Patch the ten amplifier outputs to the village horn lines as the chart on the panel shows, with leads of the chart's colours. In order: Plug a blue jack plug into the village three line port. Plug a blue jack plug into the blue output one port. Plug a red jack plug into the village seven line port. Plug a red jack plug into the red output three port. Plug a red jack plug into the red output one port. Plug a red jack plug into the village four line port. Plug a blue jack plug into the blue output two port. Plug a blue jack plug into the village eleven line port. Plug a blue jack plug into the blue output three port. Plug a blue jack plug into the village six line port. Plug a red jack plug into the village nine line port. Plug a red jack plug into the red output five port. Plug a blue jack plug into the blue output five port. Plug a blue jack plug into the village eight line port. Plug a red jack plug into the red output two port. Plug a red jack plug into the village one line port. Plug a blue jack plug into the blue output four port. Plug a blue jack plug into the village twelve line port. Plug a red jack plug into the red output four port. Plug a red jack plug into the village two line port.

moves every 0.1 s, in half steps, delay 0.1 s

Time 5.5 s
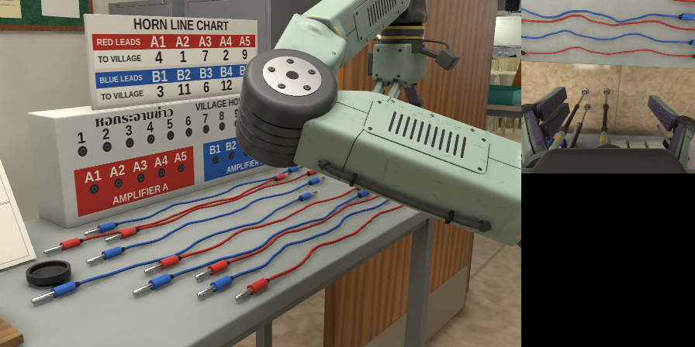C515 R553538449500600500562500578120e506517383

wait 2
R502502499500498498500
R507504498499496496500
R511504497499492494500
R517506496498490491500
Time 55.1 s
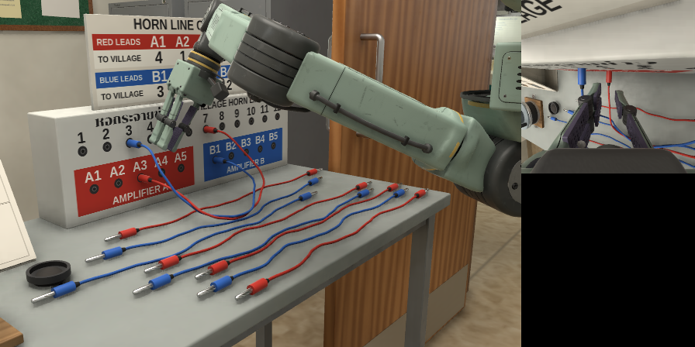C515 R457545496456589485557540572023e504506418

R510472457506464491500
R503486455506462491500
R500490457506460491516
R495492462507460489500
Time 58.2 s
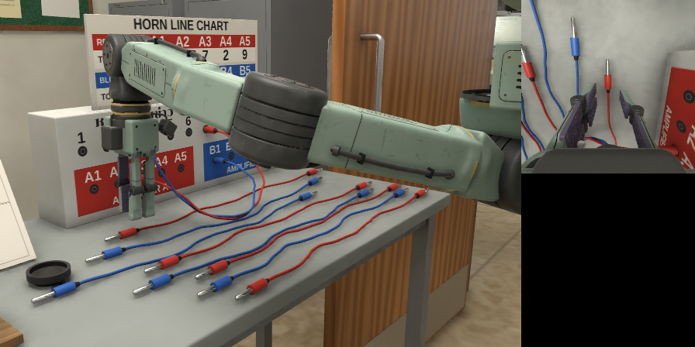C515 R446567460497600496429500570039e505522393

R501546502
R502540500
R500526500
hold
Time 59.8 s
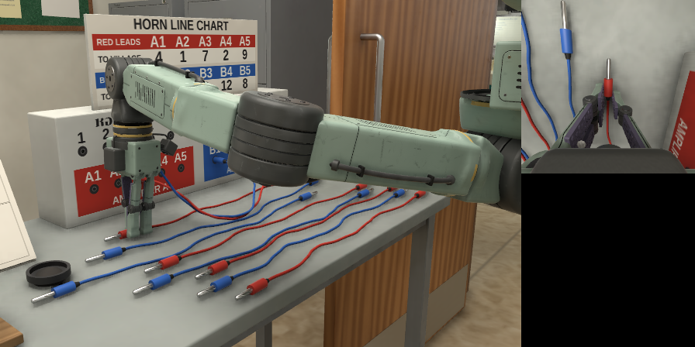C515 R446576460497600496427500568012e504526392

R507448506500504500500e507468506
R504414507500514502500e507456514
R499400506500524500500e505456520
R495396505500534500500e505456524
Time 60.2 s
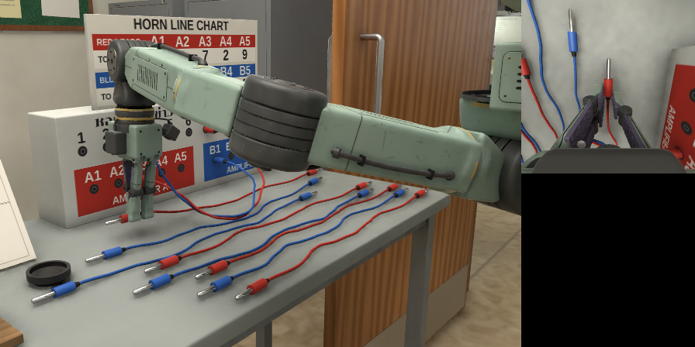C515 R447567461496600496430500571012e505521393

R495406503500538500500e504460526
R495422503498538500500e505468524
R494436501498538500500e503474523
R493450502500540500500
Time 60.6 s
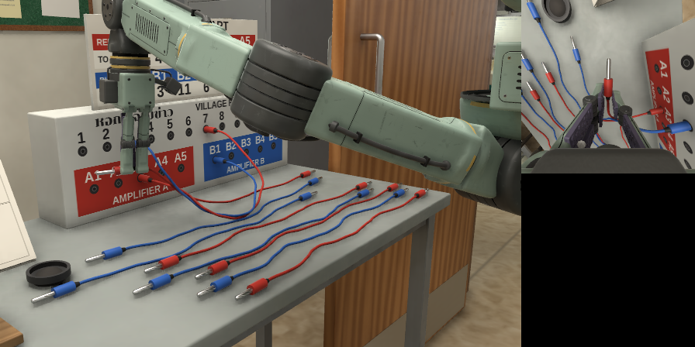C515 R446547462495600497450500587012e506513398

R493462502500540500500
R496472501500540502500
R496482501500540502500
R496490501500540500500
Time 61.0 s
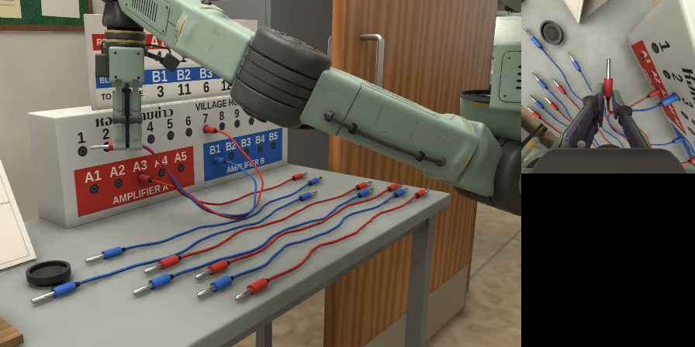C515 R445539462495600499476500597012e506510402

R493496502500538500500e499500504
R493500502500538500500
R496500501500538500500
R496502501500540500500
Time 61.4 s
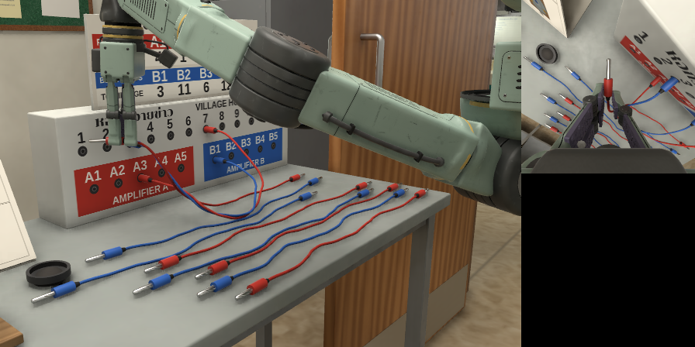C515 R444537463494600500504500600012e505511402

R493502502500540500500
R493504504500538500500
R491504504500538500500e499502506
R490506506500540502500
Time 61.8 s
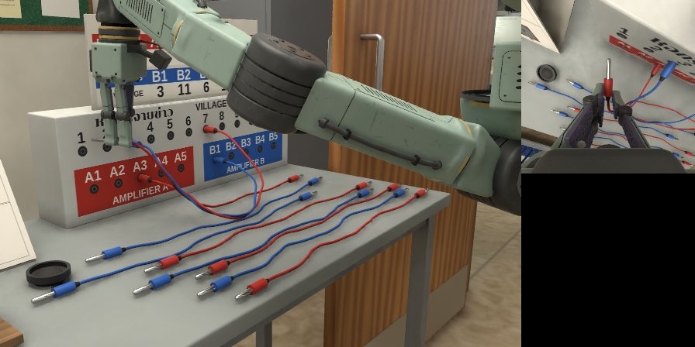C515 R443538463495600502532500595012e504513403

R490508506500538502500
R490522508500536500500
R487538509500532500500
R487562509500522500500
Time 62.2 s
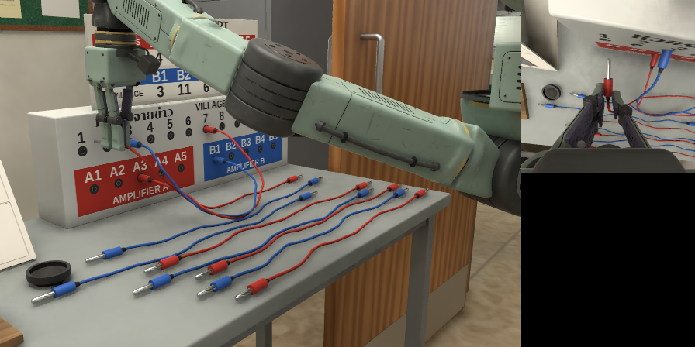C515 R441540464495600503557500582012e503514404

R490580508e491538486
R493582504e494538482
R495574505e496534485
R495554503
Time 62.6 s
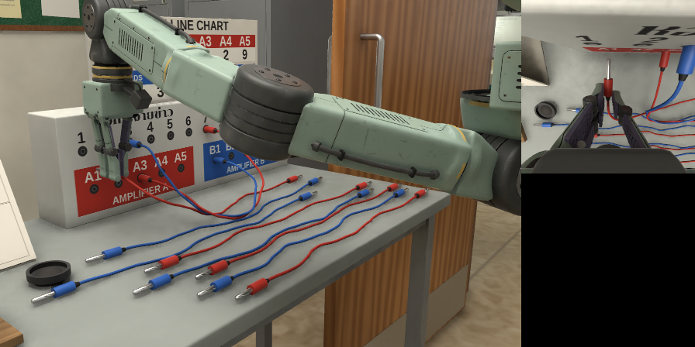C515 R438555466496600503564500577012e501522403

R497532503
R500514502
hold
hold
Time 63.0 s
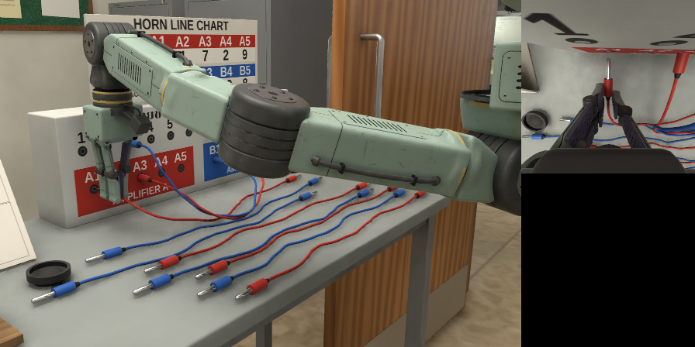C515 R438563467495600504564500577012e501526401

hold
hold
R492498506
R485496511500502498500
R484498515501502502500
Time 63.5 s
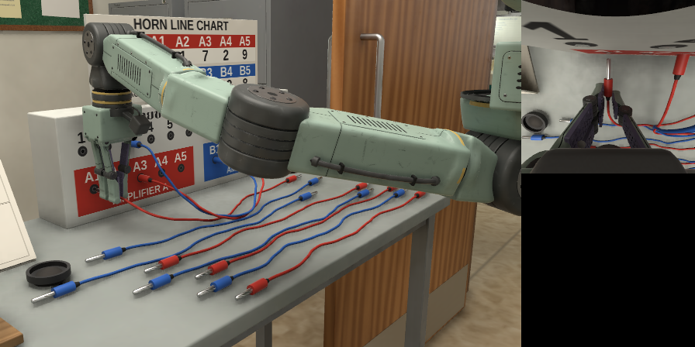C515 R437563467496600504564500577012e501526402

R487500511506500508500
R490502508513500515500
R492500508520500521500
R489498512516500518500
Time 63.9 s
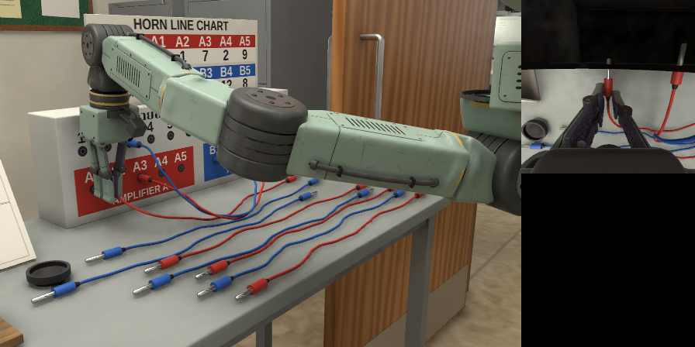C515 R434563469489599509565500576012e500527402

R481496518511500513500
R475498525e497498512
R475498525505502505500
R476498521
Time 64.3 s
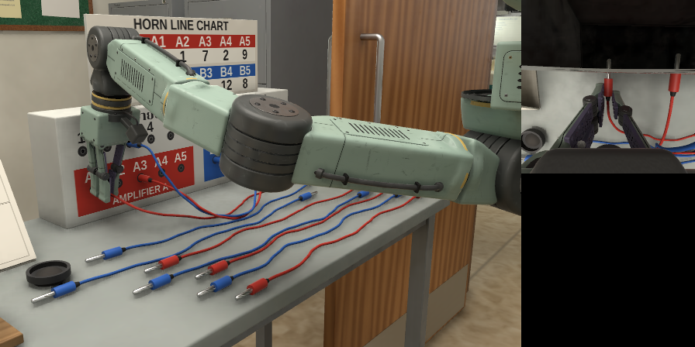C515 R432563472483597515565500576012e501529398

hold
hold
R497498505
R502500500503500505510
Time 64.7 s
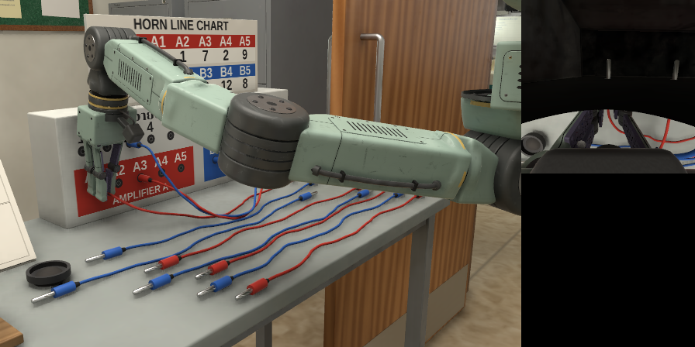C515 R431563473483597515565500576012e500529401

hold
R502500499
hold
R500496498
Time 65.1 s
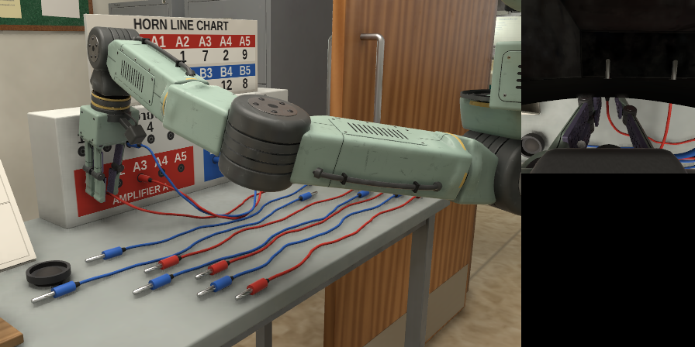C515 R431563473481597516565500576023e501529399

R502474499
R505448495
R510424492e506458508
R514414491500502500500e511452505
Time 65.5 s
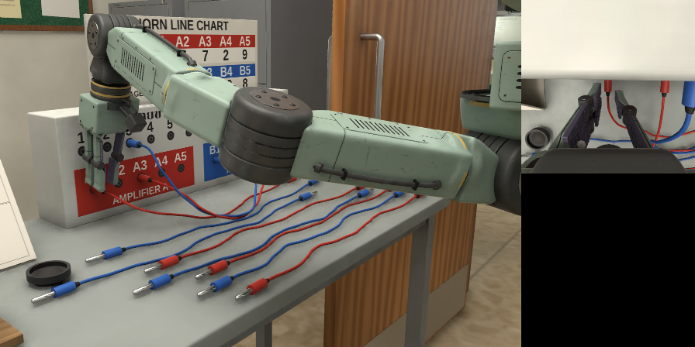C515 R432556472481597516565500576023e501527399

R534416502500510498500e512456503
R554434513499520498516e511468498
R573458530497530497500e506480499
R585478541495536497500e501494502
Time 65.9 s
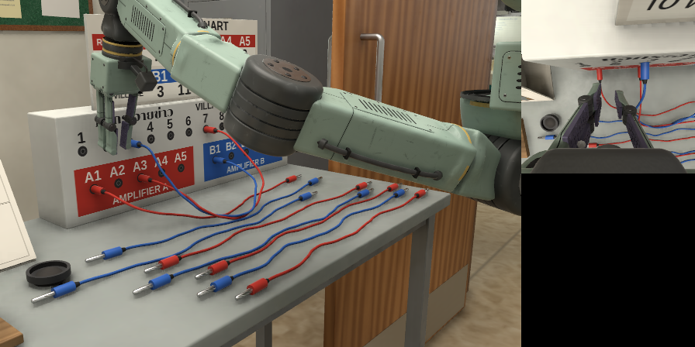C515 R440540473483597517571500570024e503518399

R589490550495540495500e498498510
R586492554495540495500e496496516
R580494559497540497500e494496525
R580496562497542497500e492496533
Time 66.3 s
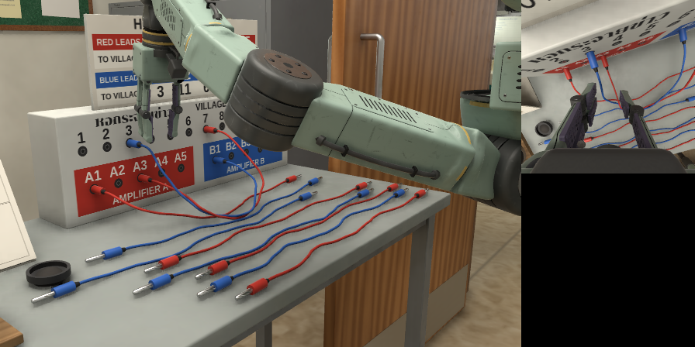C515 R455538482489598518586500551039e503517401

R573498563495540497500e490498541
R572498567495540497500e490496549
R568500568495540497500e491496553
R566500569494540499500e492496558
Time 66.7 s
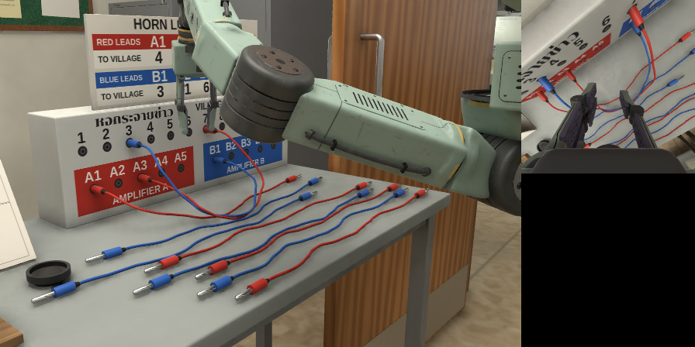C515 R471537495496599516597500525039e502516408

R566502569496540499500e493496562
R566506569496540499500e495500563
R566512569496540499500e497502565
R566516569496540501500e498502569
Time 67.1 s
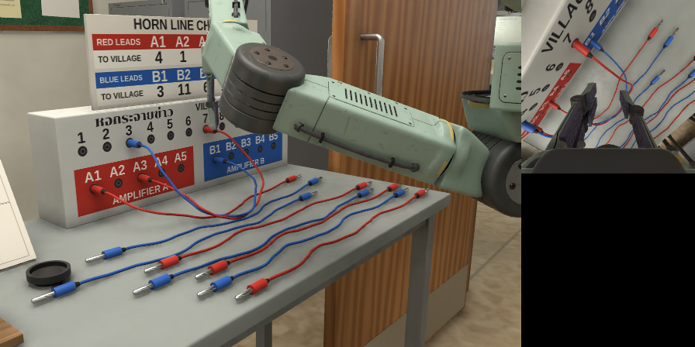C515 R486538511501599513600500493039e500515421

R567526570496540501500e499510565
R568536568496540501500e501514566
R568548566496540501500e501520564
R569558564496540501500e506508559
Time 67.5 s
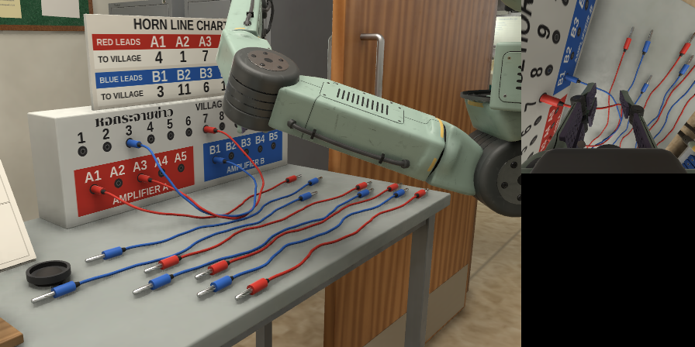C515 R499544525504600508593500464039e500517435

R564568559495536503500e509500549
R561574554497534503500e507510547
R545570542500526502500e501526537
R532564528500518500500e498532526
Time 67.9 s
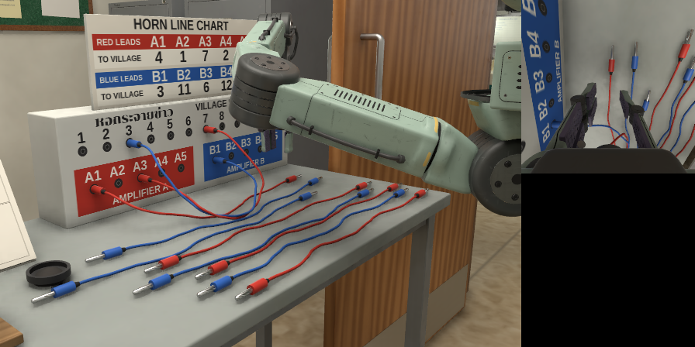C515 R511556536503600504583500444039e501518446

R517548514500510500500e497524512
R509532506
R502514500
hold
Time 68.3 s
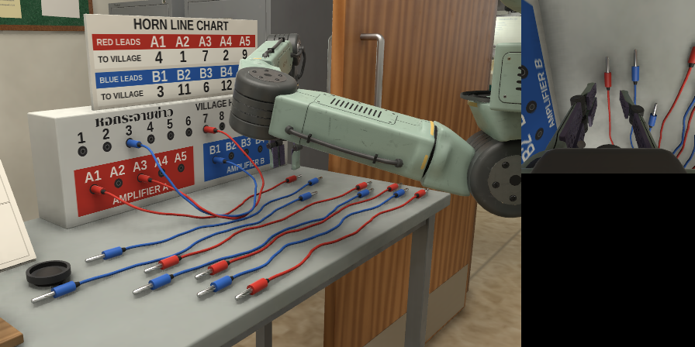C515 R516567540503600503577500437039e501523450

hold
hold
R500518502500496500484
R501536502500494500500
R501546502500494500500
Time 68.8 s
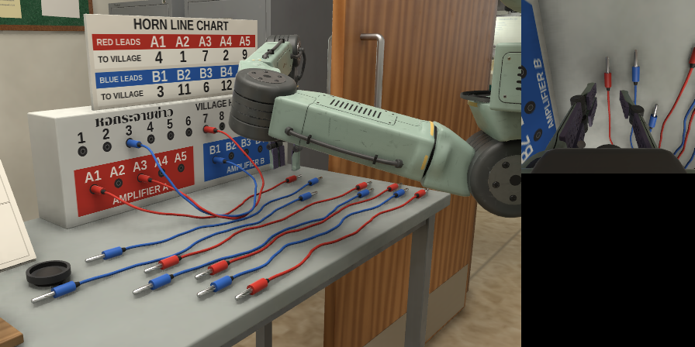C515 R516567540503600504578500437039e501524450

R502540500
R500526500
hold
hold
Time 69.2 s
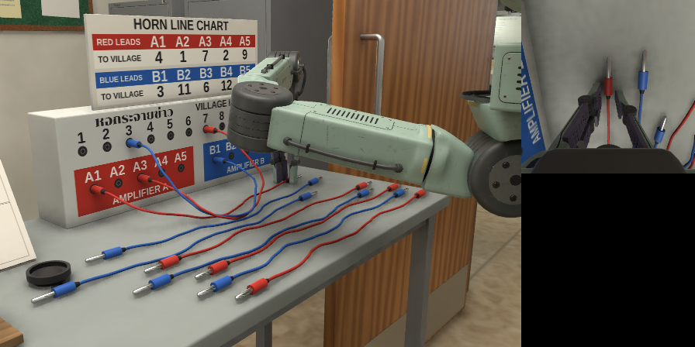C515 R516576540503600504580500440023e500529450

R500502500500500500478
hold
hold
hold
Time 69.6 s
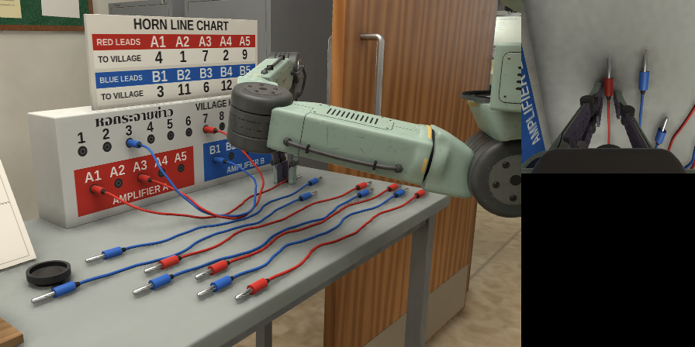C515 R516576540503600504580500440018e500529450

R500500500
hold
hold
hold
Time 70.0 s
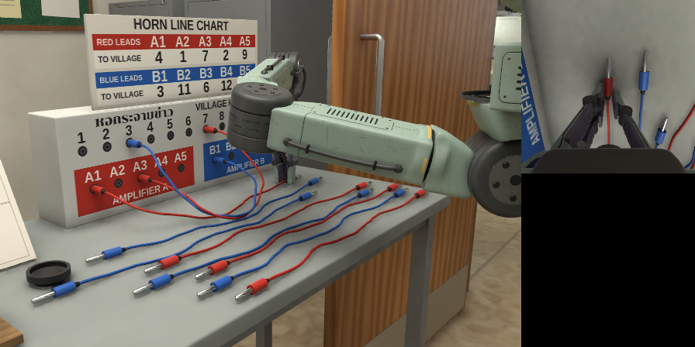C515 R516576540503600504580500440013e500529450

hold
hold
R497476495e501482494
R490450489500498500500e503470488
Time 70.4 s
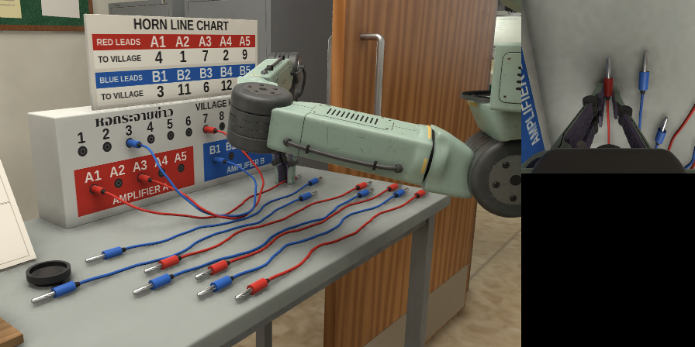C515 R516576540503600504580500440012e500529450

R480422481500488500500e505458481
R472412473500480500500e506456477
R463406466500472500500e507452471
R458406461500466500500e508450467
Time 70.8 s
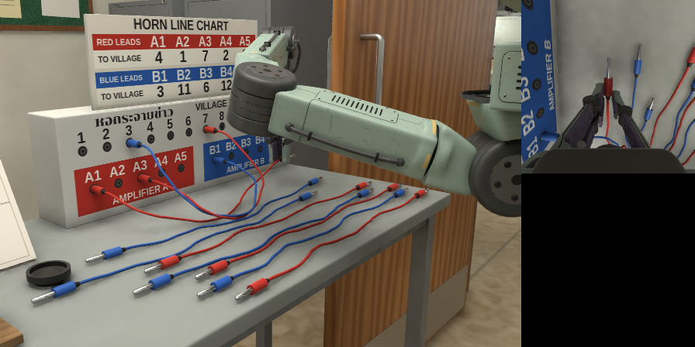C515 R512563537503600505584500446012e501521446

R457420459500462500500e508456467
R455432458500462500500e507462465
R455446456498462500500e507470465
R455456456498462500500e506474466
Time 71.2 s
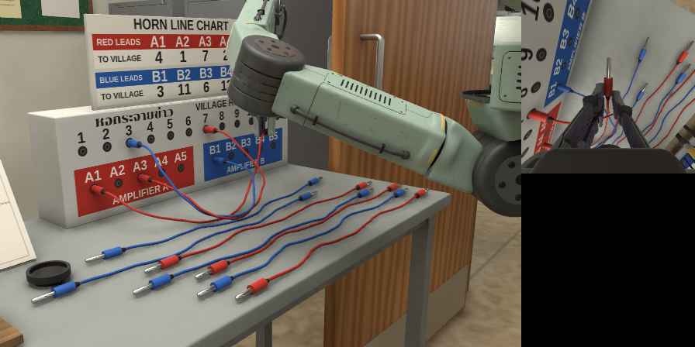C515 R502544527502600506596500472012e502512439

R455468456498462500500e505482464
R453476456500462500500e503484464
R455486456500462500500e503488462
R455494456500462502500
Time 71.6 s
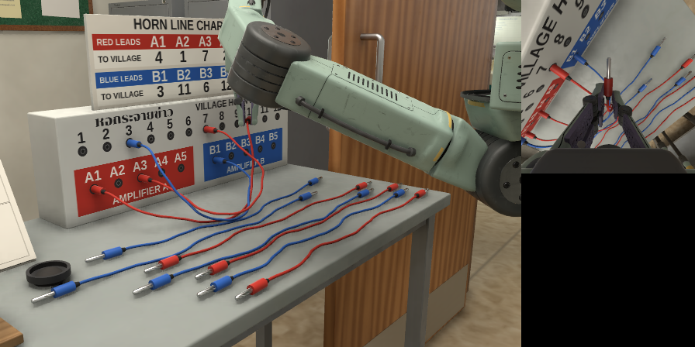C515 R493538518500600506600500499012e503508431

R457498459500462502500
R455500458498462500500
R453500456498462500500
R453502456500462500500e504494466
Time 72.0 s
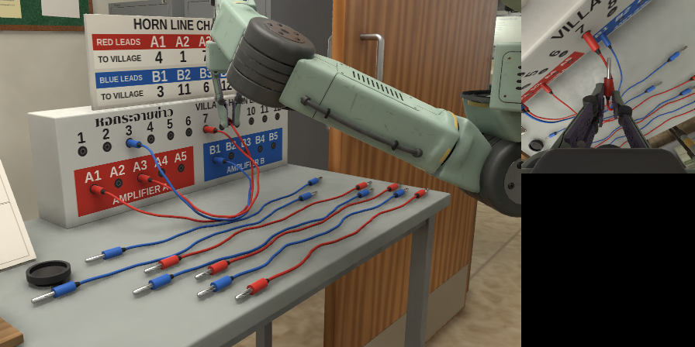C515 R484537509499600505597500526012e503507424

R453502458500462502500e506492466
R455502458500462500500e505494470
R452504460500462500500e504498474
R450506459500462500500e504498476
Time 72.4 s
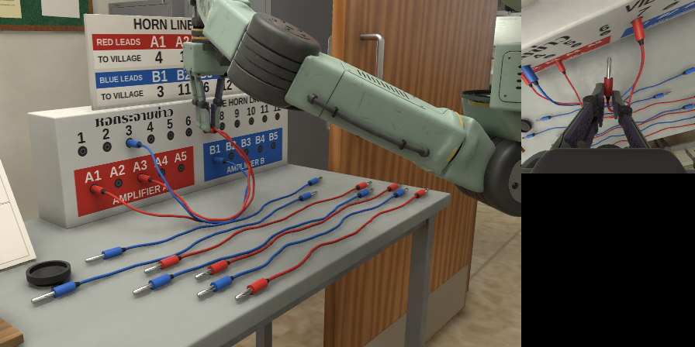C515 R474538500498600504586500551012e504506418

R452506460500464502500e503498480
R453508464500464502500e502500482
R459516474500470500500e498506491
R464526485500478500500e497508497
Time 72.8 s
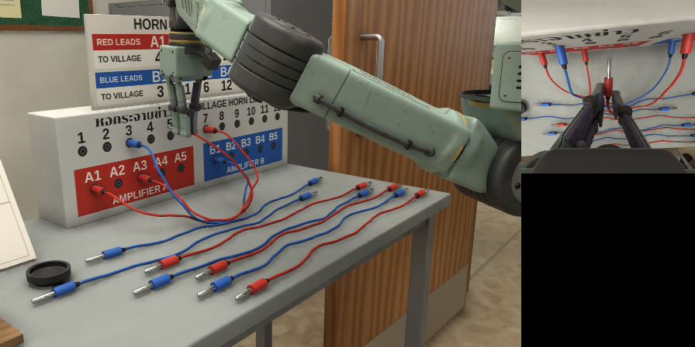C515 R465539492496600504570500572012e505506413

R474528498
R485522503500496502500
R495512503
R500504502500500500500
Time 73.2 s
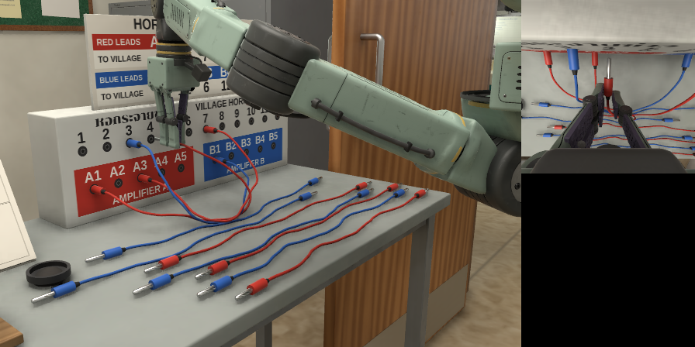C515 R460544492496600503564500577012e504508413

hold
hold
R492500506500498500500
R487498513500496500500
